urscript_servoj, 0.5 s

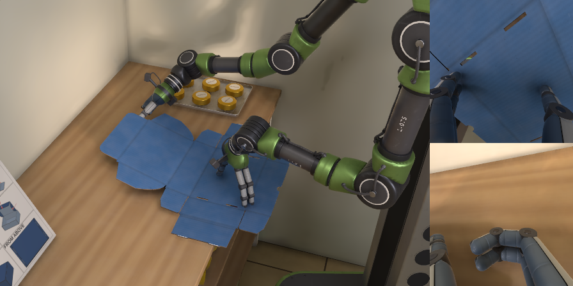R joints 27 25 50 63 -63 40, 703 -401 25, 65 -7 -76, -25 -96 -12, 61, tips 0 -100 131, 12 -22 97, -12 -22 98. L joints -35 -3 97 18 -58 151, 412 -48 16, 0 1 -100, 51 -86 -1, 126, tips 0 76 145, 12 -74 146, -12 -75 146. Torso joints 690. Base. Camera 524 1234 1094, -3 -81 -59, -100 2 4
servoj([0.4667, 0.4404, 0.8760, 1.0986, -1.1077, 0.7014]) # right
rq_move(132) # right
set_thumb([0.000, -0.100, 0.131]) # right
set_index([0.012, -0.022, 0.097]) # right
set_middle([-0.012, -0.022, 0.098]) # right
servoj([-0.6178, -0.0526, 1.6869, 0.3096, -1.0083, 2.6378]) # left
rq_move(0) # left
set_thumb([0.000, 0.076, 0.145]) # left
set_index([0.012, -0.074, 0.146]) # left
set_middle([-0.012, -0.075, 0.146]) # left
set_torso([0.690])
set_base([0.000, 0.000, 0.0000])

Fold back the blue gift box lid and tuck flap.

servoj([0.4823, 0.2897, 1.3004, 1.0417, -1.2348, 0.8871]) # right
rq_move(123) # right
set_thumb([0.000, -0.109, 0.121]) # right
set_index([0.012, -0.021, 0.097]) # right
set_middle([-0.012, -0.022, 0.097]) # right
servoj([-0.6192, -0.0392, 1.6524, 0.3039, -1.0126, 2.6409]) # left
rq_move(16) # left
set_thumb([0.000, 0.074, 0.146]) # left
set_index([0.012, -0.071, 0.148]) # left
set_middle([-0.012, -0.070, 0.147]) # left
set_torso([0.689])
set_base([0.000, 0.000, 0.0001])
